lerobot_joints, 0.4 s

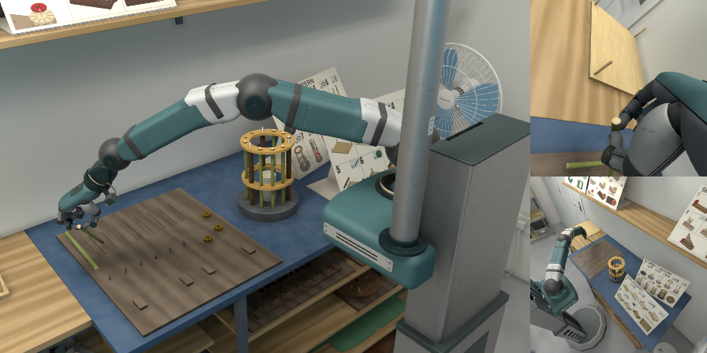R joints -44 67 53 22 -12, 608 540 1009, 11 -7 -99, 59 81 1, 0, tips 18 36 106, 19 56 107, 7 45 63. Torso joints 778. Base. Camera -541 906 1764, 67 -56 -48, -65 -76 -2
{"j1.pos": -44.0, "j2.pos": 66.8, "j3.pos": 53.1, "j4.pos": 22.1, "j5.pos": -12.2, "grip.pos": 0, "thumb_x.pos": 17.7, "thumb_y.pos": 35.7, "thumb_z.pos": 106.2, "index_x.pos": 18.6, "index_y.pos": 55.9, "index_z.pos": 107.3, "middle_x.pos": 6.5, "middle_y.pos": 44.7, "middle_z.pos": 62.5, "t1.pos": 777.8, "forward.pos": 0.0, "left.pos": 0.0, "turn_left.pos": 0.0}

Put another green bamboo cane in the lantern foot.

{"j1.pos": -42.7, "j2.pos": 58.8, "j3.pos": 63.1, "j4.pos": 20.5, "j5.pos": 4.1, "grip.pos": 0, "thumb_x.pos": 18.4, "thumb_y.pos": 43.0, "thumb_z.pos": 102.2, "index_x.pos": 19.4, "index_y.pos": 49.0, "index_z.pos": 103.7, "middle_x.pos": 6.5, "middle_y.pos": 44.6, "middle_z.pos": 63.0, "t1.pos": 777.8, "forward.pos": 0.0, "left.pos": 0.0, "turn_left.pos": 0.0}
